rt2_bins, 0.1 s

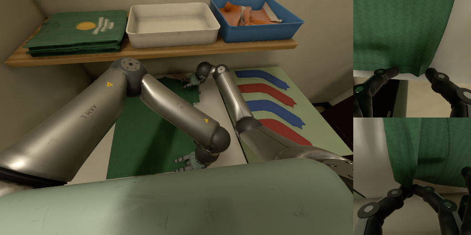R 731 -199 822, 53 -1 -85, 1 100 0, 0, tips 0 -11 145, 23 78 145, 0 5 147, -23 84 143. L 224 -119 784, 0 1 -100, 0 -100 -1, 38, tips 0 29 145, 23 -102 130, 0 -26 146, -23 -102 130. Base. Head -6 59. Camera 123 -9 1413, 51 -6 -86, -11 -99 0

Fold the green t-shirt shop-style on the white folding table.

0 128 128 128 128 128 128 255 128 128 128 128 128 128 128 128 128 128 128 128 128 128 128 128 128 128 179 128 128 128 128 128 128 128 128 128 128 128 128 128 128 128 128 128
